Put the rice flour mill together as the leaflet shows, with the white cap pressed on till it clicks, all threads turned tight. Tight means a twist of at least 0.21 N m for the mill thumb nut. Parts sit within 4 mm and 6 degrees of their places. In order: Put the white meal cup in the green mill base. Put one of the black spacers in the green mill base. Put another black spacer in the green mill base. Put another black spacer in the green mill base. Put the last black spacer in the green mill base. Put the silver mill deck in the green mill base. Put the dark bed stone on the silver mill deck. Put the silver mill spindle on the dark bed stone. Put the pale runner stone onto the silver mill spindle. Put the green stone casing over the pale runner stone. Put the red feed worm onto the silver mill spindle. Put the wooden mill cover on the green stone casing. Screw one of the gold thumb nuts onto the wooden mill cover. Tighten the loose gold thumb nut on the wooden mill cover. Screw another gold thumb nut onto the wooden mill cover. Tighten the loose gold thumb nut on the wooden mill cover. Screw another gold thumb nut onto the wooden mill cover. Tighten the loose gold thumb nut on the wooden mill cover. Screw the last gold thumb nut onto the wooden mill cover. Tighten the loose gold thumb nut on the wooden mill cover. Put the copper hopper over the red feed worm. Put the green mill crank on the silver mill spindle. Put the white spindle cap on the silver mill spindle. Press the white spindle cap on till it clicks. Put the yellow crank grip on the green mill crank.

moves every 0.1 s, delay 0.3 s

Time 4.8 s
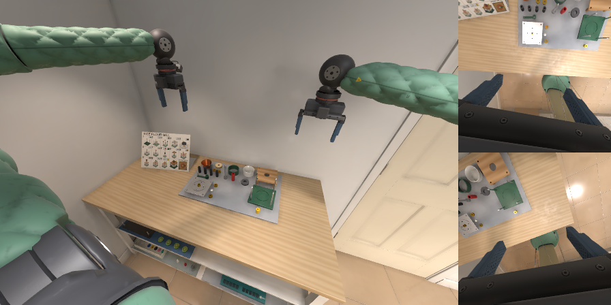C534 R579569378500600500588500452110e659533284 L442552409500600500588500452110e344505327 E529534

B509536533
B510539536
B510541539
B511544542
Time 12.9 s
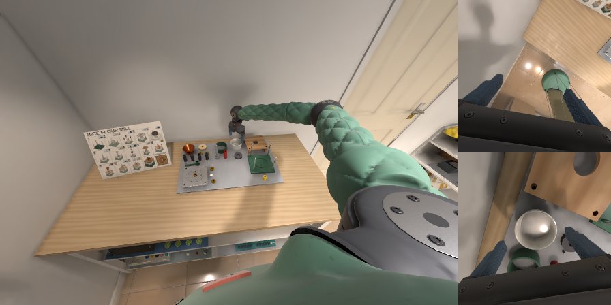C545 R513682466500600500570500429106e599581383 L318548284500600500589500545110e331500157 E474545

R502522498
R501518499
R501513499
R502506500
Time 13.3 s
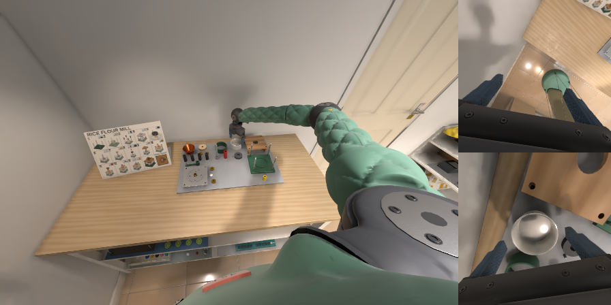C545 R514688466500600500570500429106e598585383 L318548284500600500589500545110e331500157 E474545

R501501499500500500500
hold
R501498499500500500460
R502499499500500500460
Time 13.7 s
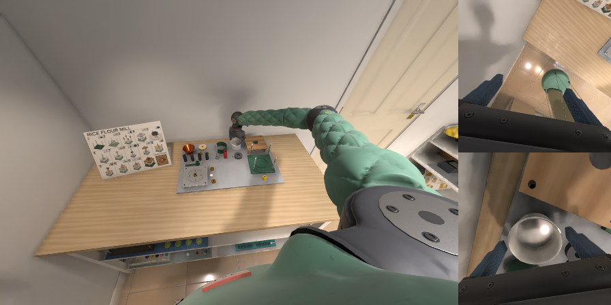C545 R514693466500600500570500429106e597587383 L318548284500600500589500545110e331501157 E474545

R501499499500500500460
R501499499500500500460
R501498499500500500490
R501491499500500500490
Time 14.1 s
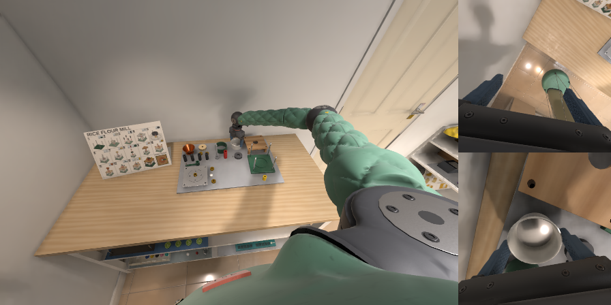C545 R514692466500600500570500429087e597587383 L318548284500600500589500545110e331501157 E474545

R501483500500500500490
R502476500
R502473499
R501472499
R501472500
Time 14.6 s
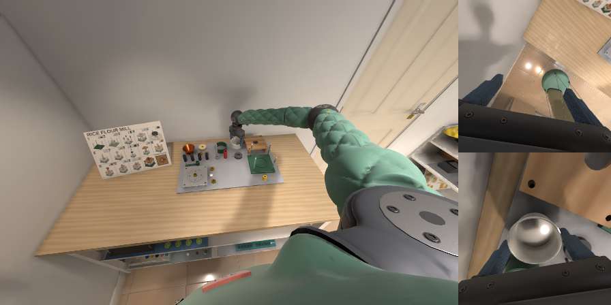C545 R514688466500600500570500429087e599584383 L318548284500600500589500545110e331501157 E474545

R502468499
R503463498
R505455495e506481501
R509452490e511479499
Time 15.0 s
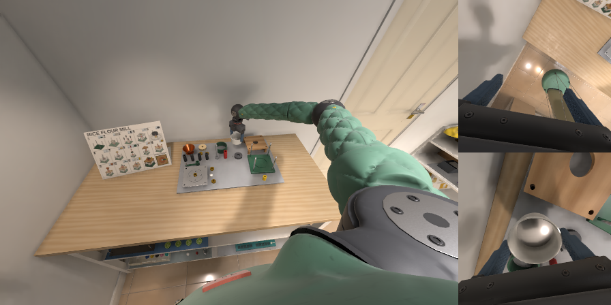C545 R514676466500600500571500429087e602579383 L318548284500600500589500545110e331501157 E474545

R514451485
R519455480
R524463474
R529470469
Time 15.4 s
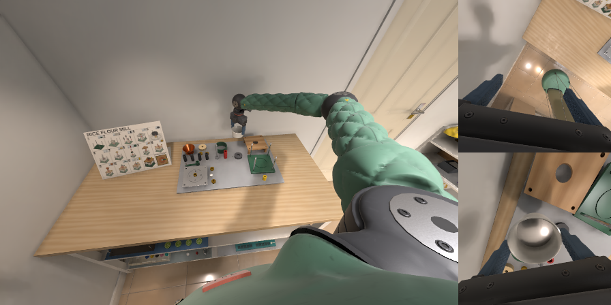C545 R516657463500600501570500429087e611569380 L318548284500600500589500545110e331501157 E474545

R533481465
R534490463
R534501462e533497477
R533511463e529498478
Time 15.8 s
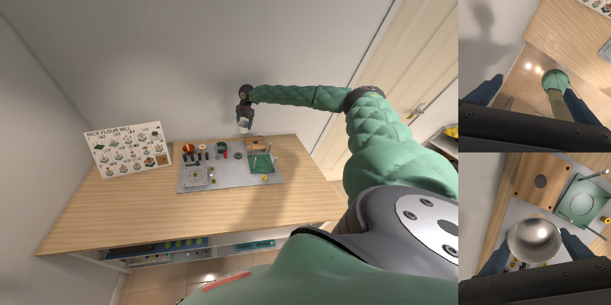C545 R527642451500600501570501429087e628563372 L318548284500600500589500545110e331501157 E474545

R532521465 L501499499
R529528468
R524534473
R520540476
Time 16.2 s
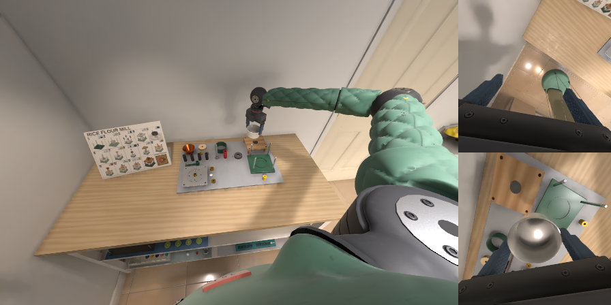C545 R541645436500600501570500429087e643562360 L318548285500600500589500545110e330500158 E474545

R516544482
R512546486
R508541491e494509505
R504536493
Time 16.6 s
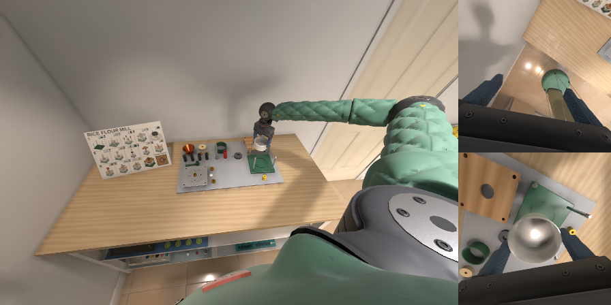C545 R551662425500600500570500429087e649566355 L318548285500600500589500545110e330500158 E474545

R501522497
R501513498
R501504499
hold
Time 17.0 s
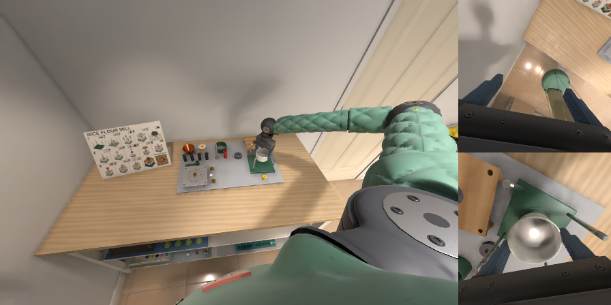C545 R554679421500600500571500429087e648569356 L318548285500600500589500545110e330500158 E474545

hold
hold
R500504499
R499509500
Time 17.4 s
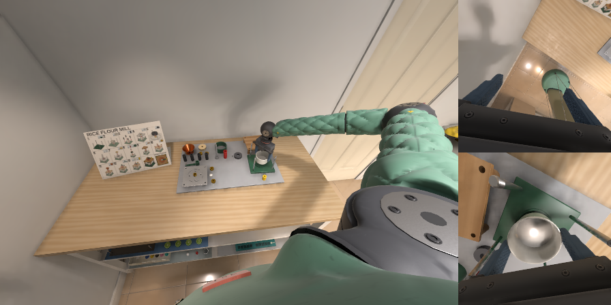C545 R554681421500600500570500429087e647570356 L318548285500600500589500545110e330500158 E474545

R499511500
R499510500
R500508499
R501506498
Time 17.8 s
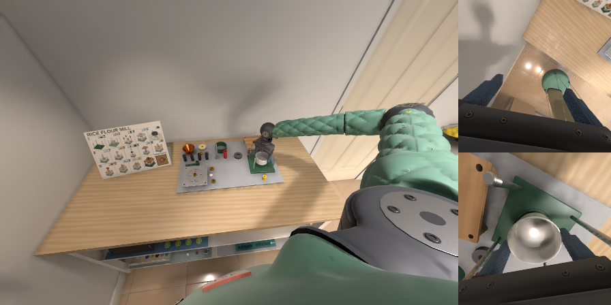C545 R554684422500600500570500429087e646571357 L318548285500600500589500545110e330500158 E474545

R501502498
hold
R500499499
hold
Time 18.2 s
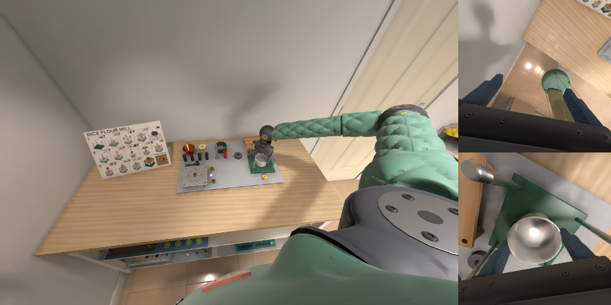C545 R554688422500600500570500429087e645572357 L318548285500600500589500545110e330500158 E474545

R500500499500500500512
hold
hold
hold
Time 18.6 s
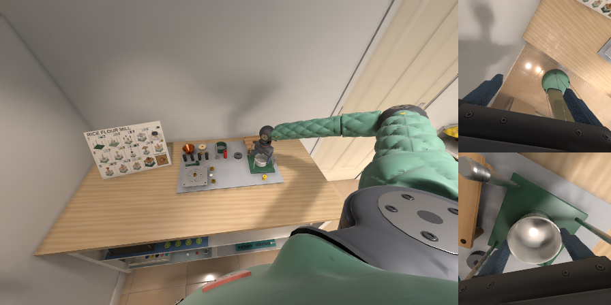C545 R554688422500600500570500429087e645573358 L318548285500600500589500545110e330500158 E474545

R501496499
R501485499
R501473499
R500467499
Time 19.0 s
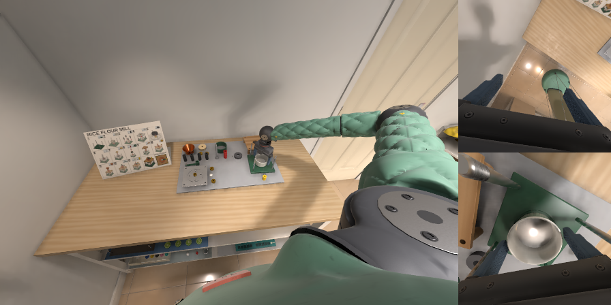C545 R554688421500600500570500429099e645572357 L318548285500600500589500545110e330500158 E474545

R500464500
R501465499
R498465500e500491501
R485464502500501500500e493492508
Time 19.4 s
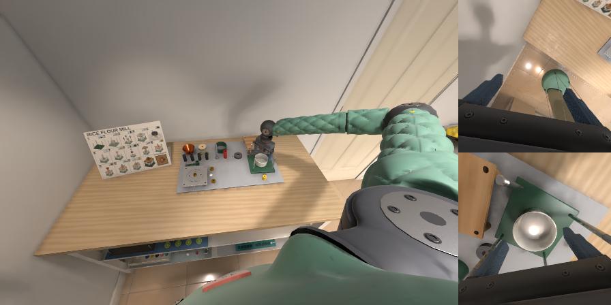C545 R554675422500600500570500429099e649569355 L318548285500600500589500545110e330500158 E474545

R470468503500503500460e483497517
R459475504500504500460e473502525
R452482505500504500460e467504529
R449488506500504500460e462506531
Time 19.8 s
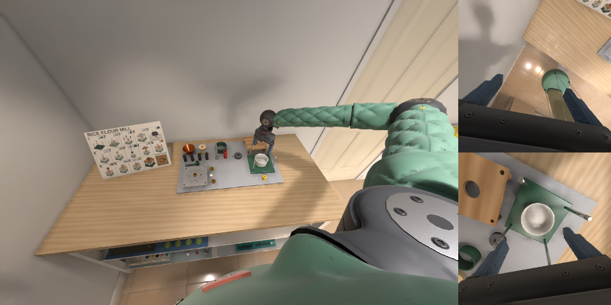C545 R547661423500600500569500428099e647565356 L318548285500600500589500545110e330500159 E474545

R448491506500504500470e459507531
R449494505500504500500e458505530
R450496505500504500500
R449499506500504500500
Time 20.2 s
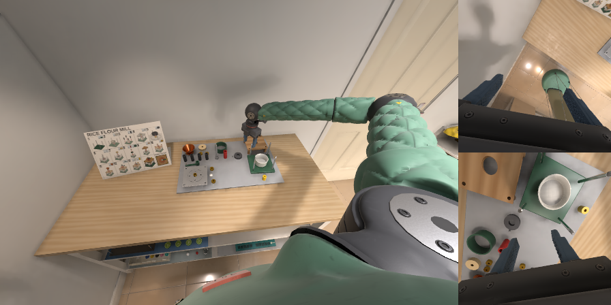C545 R525656425500600500564500423041e634567368 L318548285500600500589500545110e331500158 E474545

R449502506500504501500
R451505506501504501500
R451507505501504500500
R452510505500504500500
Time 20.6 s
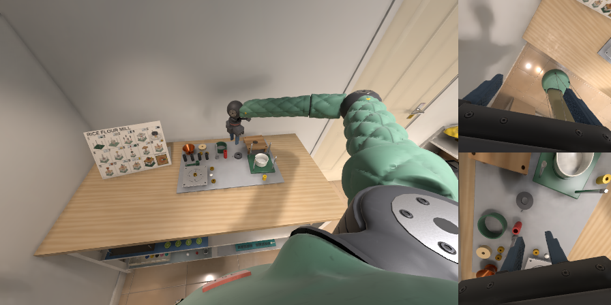C545 R503655428500600499559499420038e616569378 L318548285500600500589500545110e331500158 E474545

R454514506500504500500e447512517
R455519506501504501500e449512514
R458523505501503501500e449517511
R464532503500503500500
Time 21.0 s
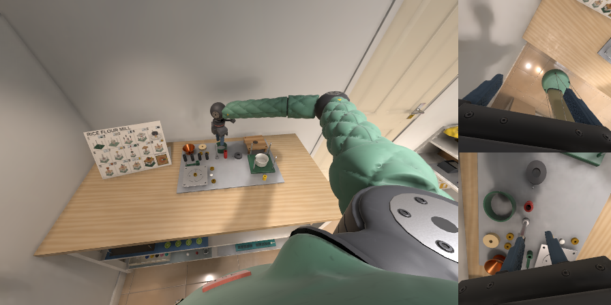C545 R481661430501600499554499416038e596574386 L318548285500600500589500545110e331500157 E474545

R472536503
R484533502501501501500
R494527500501501501500
R501513500
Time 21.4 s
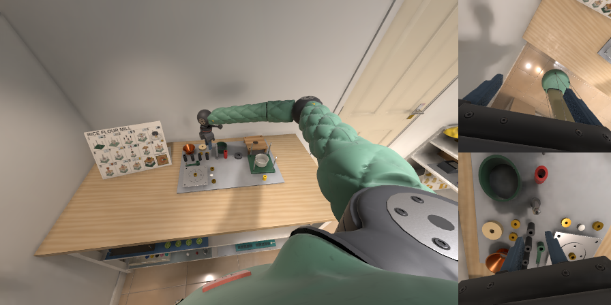C545 R465674432501600499550499414038e579582389 L319548284500600500589500545110e332500157 E474545

R501503499
hold
hold
R501509500
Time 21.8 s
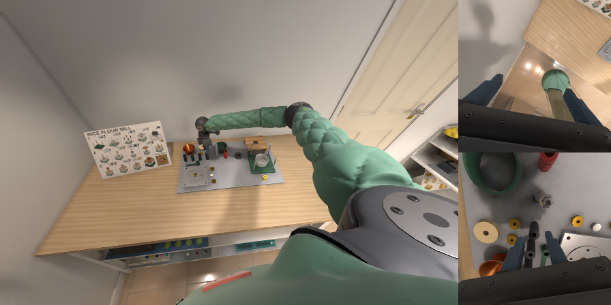C545 R463682432500600500550500413038e575586388 L319548284500600500589500545110e332500157 E474545

R500519500
R501518500
R501509500
hold
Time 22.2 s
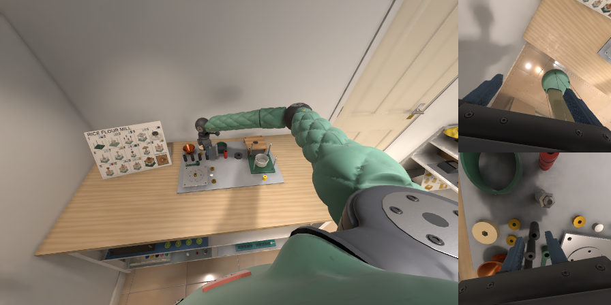C545 R462686433500600500550500413038e574588388 L319548285500600500589500545110e332500158 E474545

R502499499
hold
R501499499500500500462
hold
